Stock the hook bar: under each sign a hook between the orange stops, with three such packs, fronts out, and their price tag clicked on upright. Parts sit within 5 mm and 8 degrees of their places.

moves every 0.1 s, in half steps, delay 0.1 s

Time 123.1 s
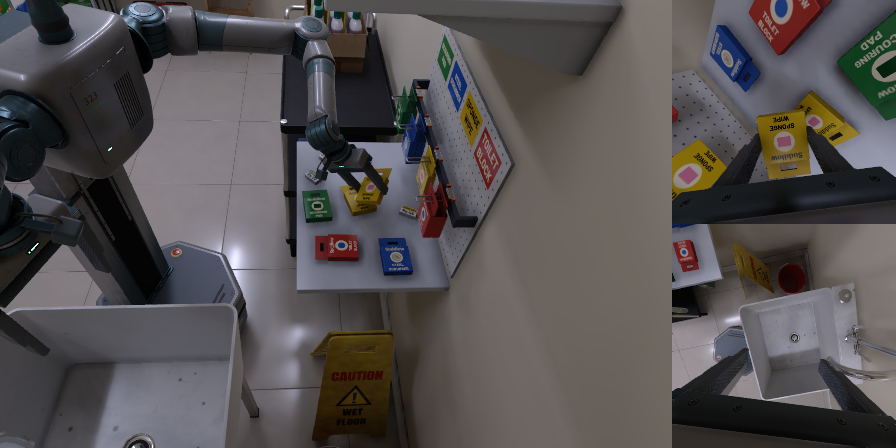C552 R411643321500600500472500404128e329590302 L542720460567574505436554555078e488648538

L531438486566548435500e513484444
L528436484572540434500e516480428
L528432481576534435500
L522422472578526437500
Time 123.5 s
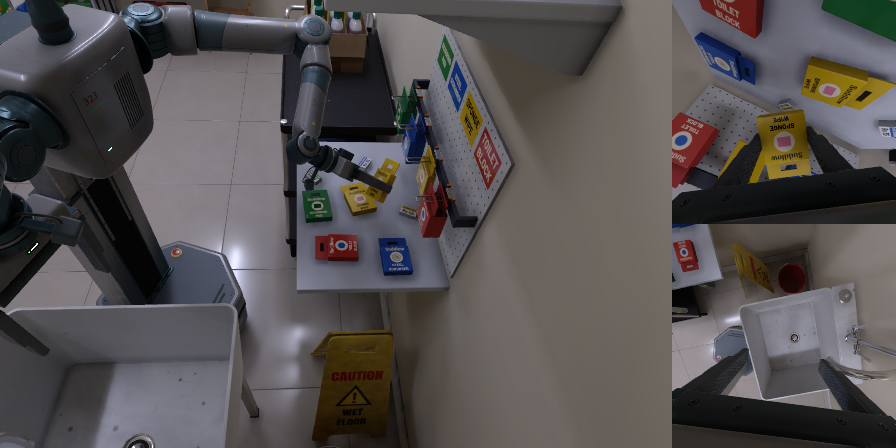C552 R411643321500600500472500404128e329590302 L547710458590543506474543586078e490644529

L521412463575518440500
L522412459564512448500e507486414
L524426463549506460500e504496437
L521450476531502473500e500512467
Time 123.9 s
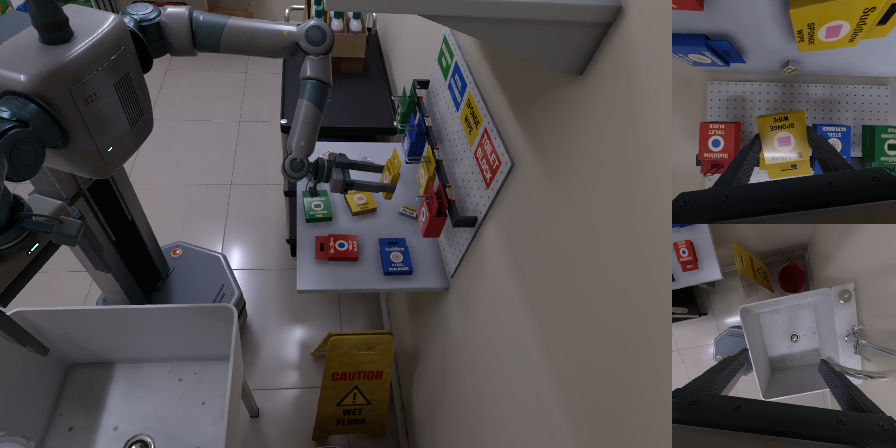C552 R411643320500600500472500404128e329590302 L551697451599509506493510599078e491641515

L516474490e500516487
Le499516502
L503494502501500498500
hold
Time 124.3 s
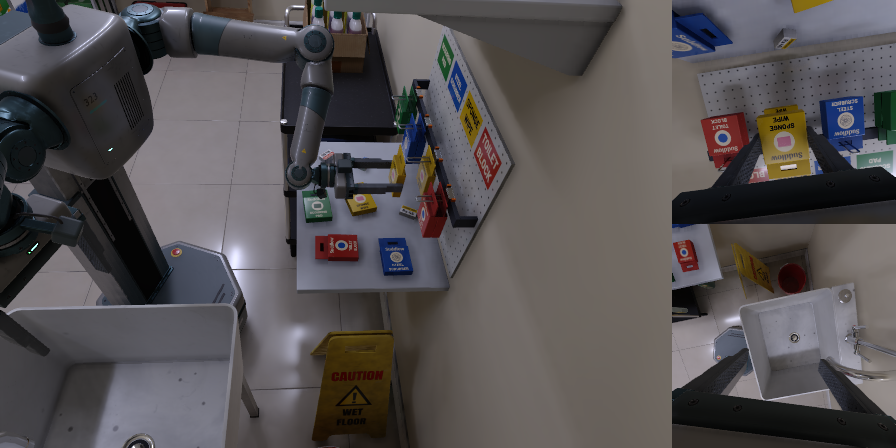C552 R411643321500600500472500404128e329590302 L554693449600500506494500600078e491643514

hold
hold
hold
L515500504
L532500505
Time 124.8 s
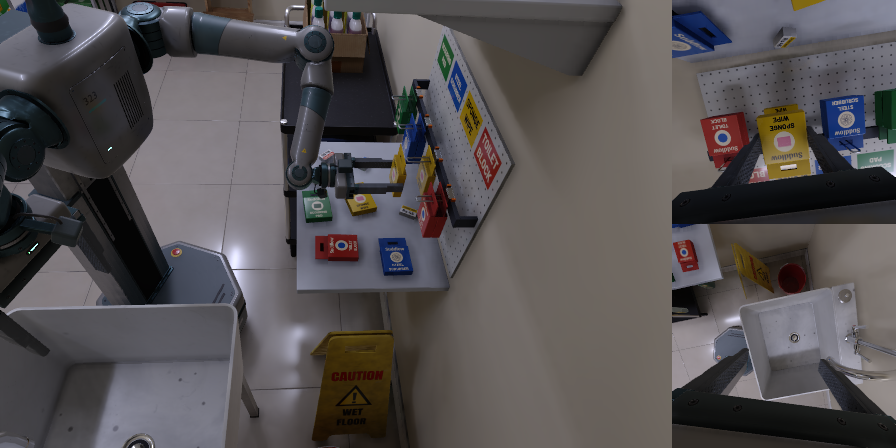C552 R411643321500600500472500404128e329590302 L554693449600500506494500600078e491643514

L551498507
L561498507
L561498507
L551500507
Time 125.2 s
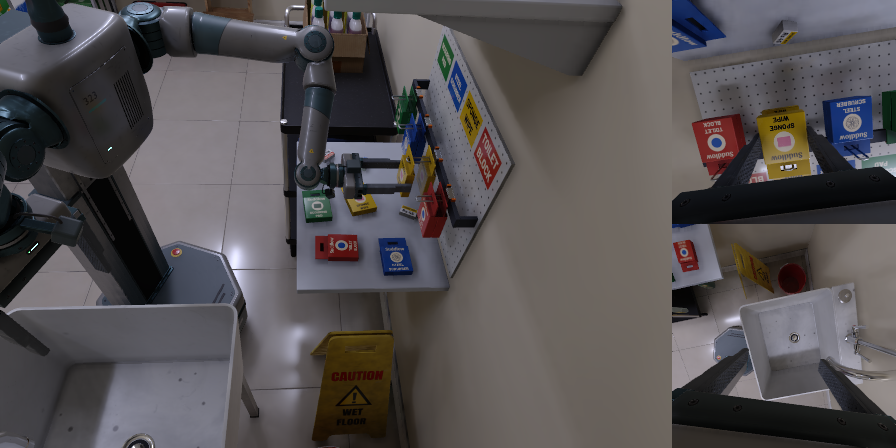C552 R411643321500600500472500404128e329590302 L562693449600500507493500600078e491643514

L532500505
hold
hold
hold
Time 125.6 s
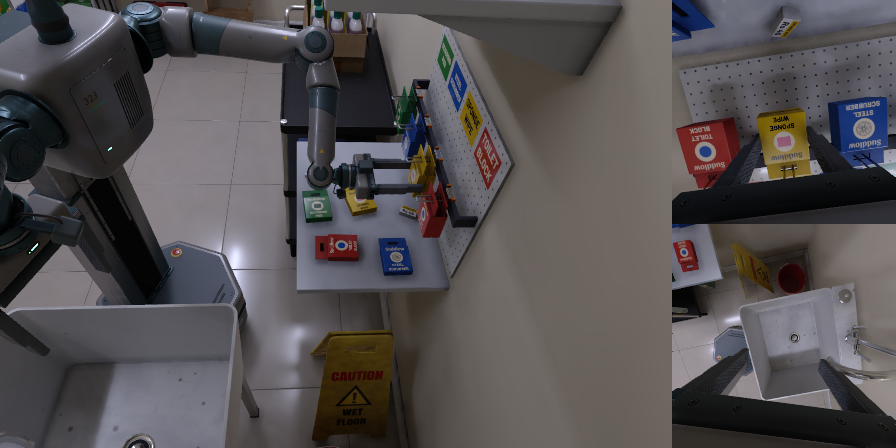C552 R411643321500600500472500404128e329590302 L567693450600500506494500600078e491643514

hold
L498498503498500499516
hold
hold
hold
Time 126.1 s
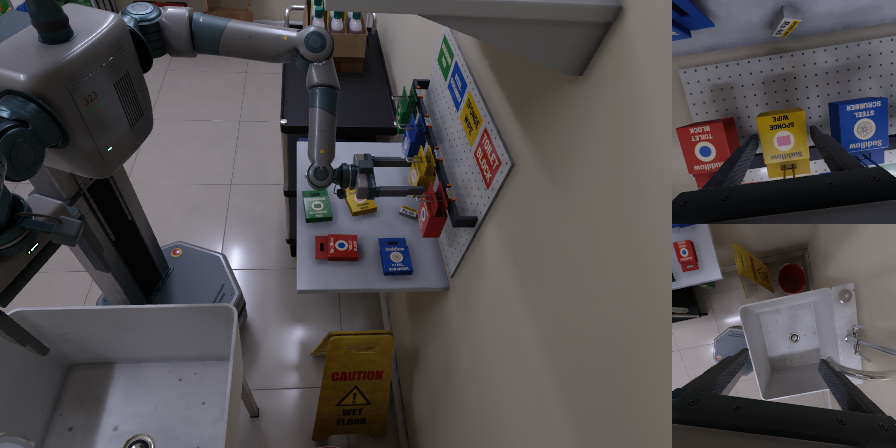C552 R411643321500600500472500404128e329590302 L567693450600500506494501600094e491644515

L496498502
L490498503502500501500
L471506498501502508500e501492496
L443518491500502520500
L412538482498500539500
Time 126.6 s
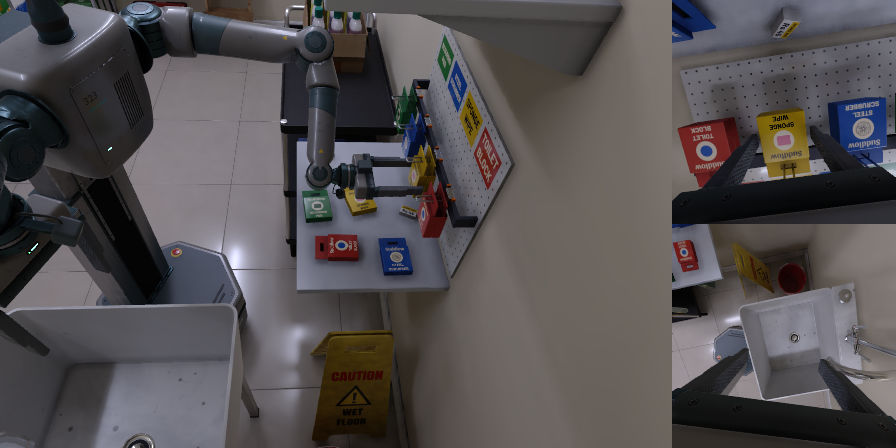C552 R411643321500600500472500404128e329590302 L565694449600502506494500600094e491642515

L384558473497500559500
L373574461498500577500
L373584448496502589500e501484493
L384588434496502596500e501484476
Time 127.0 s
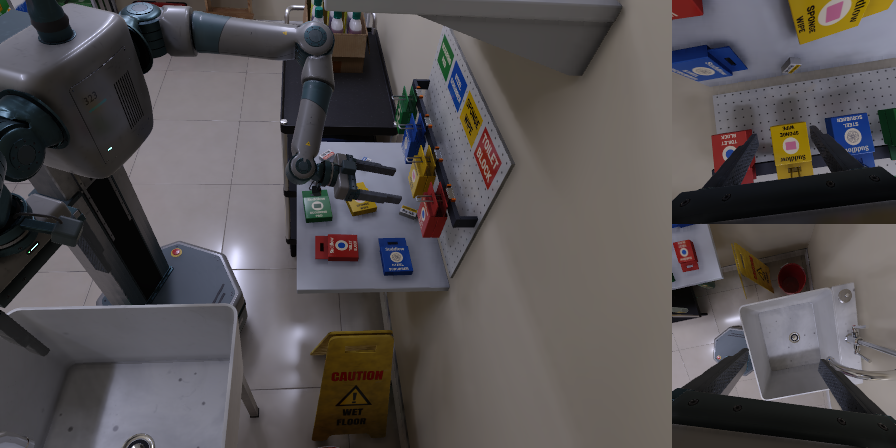C552 R411643321500600500472500404128e329590302 L548704444594534506494499600094e491640516

L395588420496502599500
L397582411495502600500
L391570409495502598500
L389560421492502588500
